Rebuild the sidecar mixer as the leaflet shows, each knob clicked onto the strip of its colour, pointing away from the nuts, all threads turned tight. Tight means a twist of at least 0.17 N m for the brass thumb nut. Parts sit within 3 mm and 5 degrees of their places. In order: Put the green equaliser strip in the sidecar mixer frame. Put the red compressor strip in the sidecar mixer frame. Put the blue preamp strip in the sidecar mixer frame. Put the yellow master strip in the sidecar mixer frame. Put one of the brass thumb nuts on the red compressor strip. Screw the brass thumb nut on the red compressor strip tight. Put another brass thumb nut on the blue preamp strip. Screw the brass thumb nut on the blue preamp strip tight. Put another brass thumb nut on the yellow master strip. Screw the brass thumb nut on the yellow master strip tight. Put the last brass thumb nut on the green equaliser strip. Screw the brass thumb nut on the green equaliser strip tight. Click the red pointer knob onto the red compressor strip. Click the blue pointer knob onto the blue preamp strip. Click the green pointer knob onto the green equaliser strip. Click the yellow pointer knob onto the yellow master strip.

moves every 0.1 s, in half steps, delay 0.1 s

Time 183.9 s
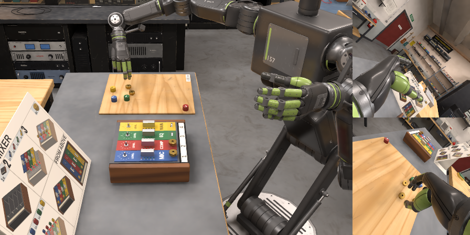C533 R451670601500600500522500403037t515521624i524573625m506573625r490540566l479539560e512601631 L549584422405491530528513595096t515512623i521394624m504394625r487393622l472396602e630664440

hold
R504496499
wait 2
R506516497
R509534495
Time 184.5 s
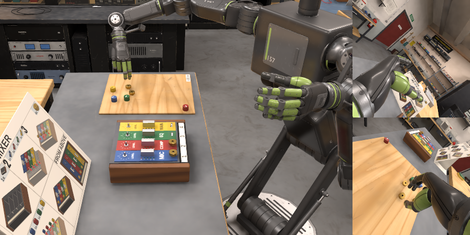C533 R451670601500600500522500402037t515521624i524573625m506573625r490540566l479539560e512601631 L549584422405491530528514595096t515512623i521394624m504394625r487393622l472396602e630664440

R509540495
R506538495t500506500i500495500m500495500
R503534497
R501526499i500495500m500495500
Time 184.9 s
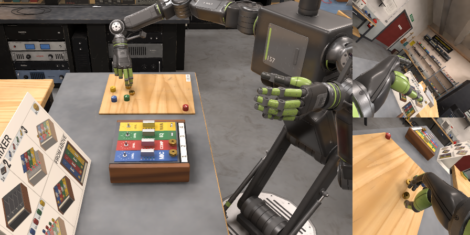C533 R452679600500600500522500403035t515522624i524572625m506572625r490540566l479539560e511604630 L549584422405491530528513595096t515512623i521394624m504394625r487393622l472396602e629664440

R503514500t500505500i500495500m500495500
Rt500504500i500495500m500495500
Rt500504500i500495500m500495500
Rt500504500i500495500m500495500
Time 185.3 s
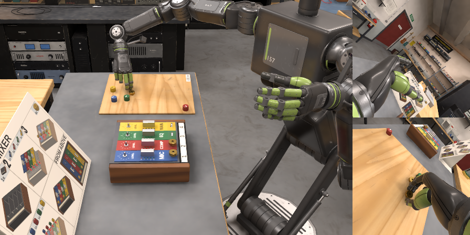C533 R452683600500600500522500403021t515529625i524565626m506565625r490540566l479539560e510605628 L549584422405491530528513595096t515512623i521394624m504394625r487393622l472396602e629664440

Rt500501500i500499500m500499500
Rt501507498i499497499m500498499r500500499l500500499
Rt501512496i499495498m500496498r500500497l501500497
Rt501515495i499493497m500494497
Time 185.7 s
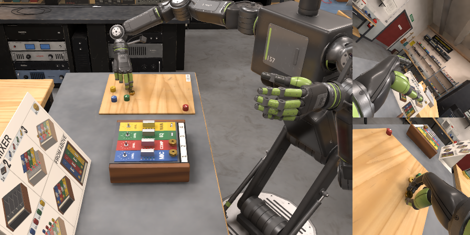C533 R452683600500600500522500403018t515530625i524563626m506563625r490540565l478539559e510605628 L549584422405491530528514595096t515512623i521394624m504394625r487393622l472396602e630664440

R504492499r500500497l501501497
R504464499t501514496i499492498m500493497r500500497l501501497
R503430497
R504402496501498504500r500500497l500500498
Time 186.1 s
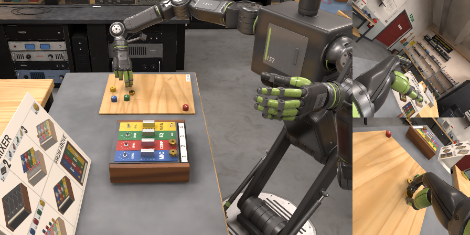C533 R452678600500600500522500402017t515531624i524563625m506563625r490540561l479540555e511604630 L549584422405491530528513595096t515512623i521394624m504394625r487393622l472396602e630664440

R508392488501494510500
R516418461504486526500r500501497l500500498
R523450436508476544500
R530470417509468554500
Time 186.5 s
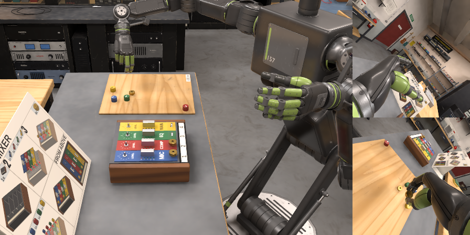C533 R453660594485599502529506405017t515531624i524563626m506563625r490540558l479540553e518600637 L549584422405491530528514595096t515512623i521394624m504394625r487393622l472396602e630664440

R537478404506464557500r499501499l500501499
R542484395505460547500
R545488392504456529500
R547492391506456513500r500501499l500501499
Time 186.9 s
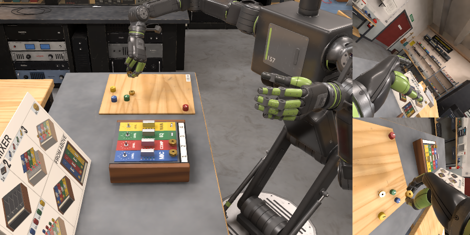C533 R459655573450586497549526417017t515531624i524563626m506563625r490541557l478541552e525602643 L549584422405491530528514595096t515512623i521394624m504394625r487393622l472396602e629664440

R548496392507456505500
R552496394507456502500e448478445
R558498397506458500500e448474439
R559496401504458502500
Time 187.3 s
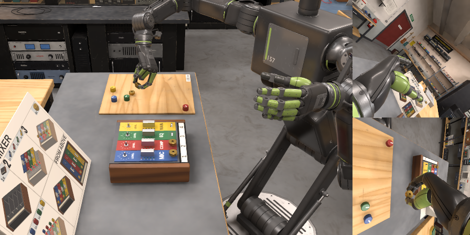C533 R469654548449585485572533439017t515531624i524563626m506563625r490542556l478542551e514598633 L549584421405491530528513595096t515512623i521394624m504394625r487393622l472396602e629664440

R563500403506458500500
R564500404510458491500
R563498406520460477500
R560500405529460463500e447488351
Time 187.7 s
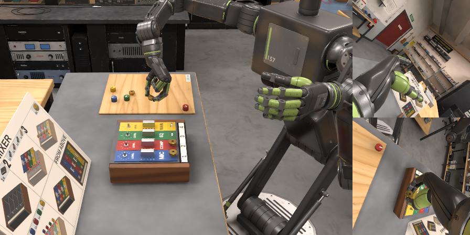C533 R483655526460588476589532467017t515531624i524563626m506563625r490542556l478542551e503594616 L549584422405491530528513595096t515512623i521394624m504394625r487393622l472396602e630664440

R558504410535462455500e459494329
R552510423535468458500 L503498500
R544514441529476466500
R529510466519486480500
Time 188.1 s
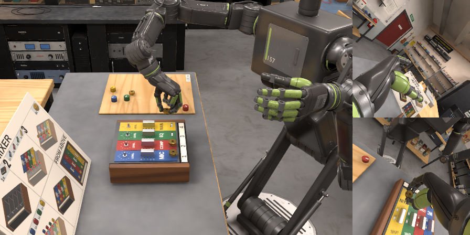C533 R496657508494600494600506497017t515531624i524563626m506563625r490542556l478542551e494594582 L549585421405491530528513595096t515512623i521394624m504394625r487393622l472396602e629664440

R513504491507494493500
R503500503
hold
hold
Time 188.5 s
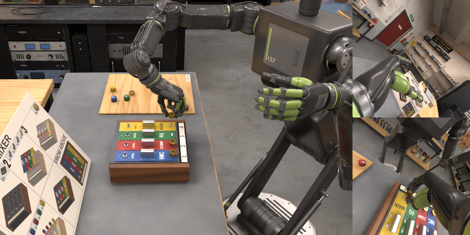C533 R499659506500600500600500502017t515531624i524563626m506563625r490542556l478542551e495596572 L549584421405491530528513595096t515512623i521394624m504394625r487393622l472396602e630664440

Rt502514496i498492497r500501500
hold
hold
hold
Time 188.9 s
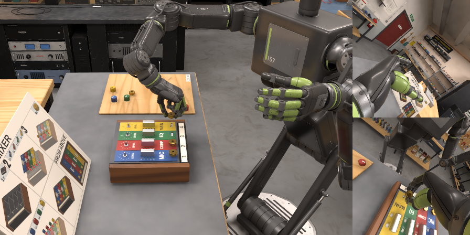C533 R499659506500600500600500502017t515531624i524563625m506563625r490543556l478542551e495597572 L549584421405491530528513595096t515512623i521394624m504394625r487393622l472396602e630664440

R500498506
hold
R500498503
hold
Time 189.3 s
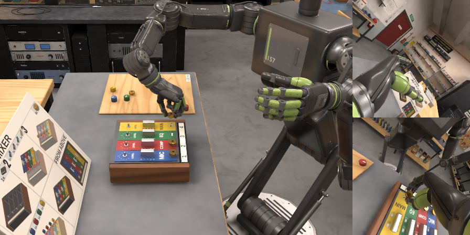C533 R499659506500600500600500502017t515531624i524563625m506563625r490543556l478542551e495597572 L549584421405491530528513595096t515512623i521394624m504394625r487393622l472396602e630664440

hold
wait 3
R501514499
R502530496
R503530497
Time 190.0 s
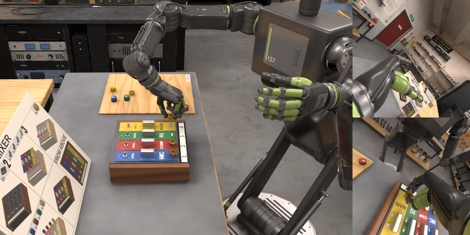C533 R499661506500600500600500502017t515531624i524563625m506563625r490543556l478542551e495597571 L549584421405491530528513595096t515512623i521394624m504394625r487393622l472396602e630664440

R501518499e501504489
R501506501
hold
hold
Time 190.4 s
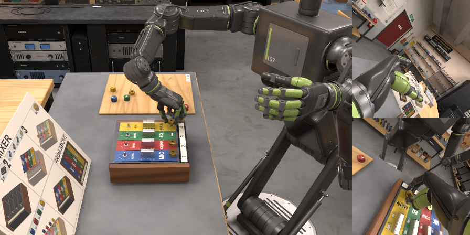C533 R499665505500600500600500502017t516531624i524563625m506563625r490543556l478542551e495599570 L549584421405491530528513595096t515512623i521394624m504394625r487393622l472396602e630664440

hold
R501504501
R501508501500508500500
R501508501500546500500
